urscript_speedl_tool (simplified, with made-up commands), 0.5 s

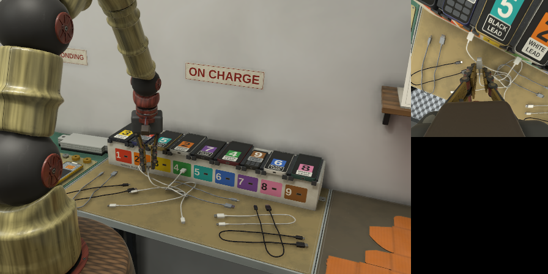R -165 591 1131, -2 99 11, 99 0 12, 15. Base. Camera 682, 1 40 92, 100 -3 0

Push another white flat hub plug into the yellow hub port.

speedl(in_tool([0.040, 0.047, 0.050, -0.10, 0.00, 0.82]), a=5)
rq_move(255)
set_base([0.000, 0.000, 0.000])
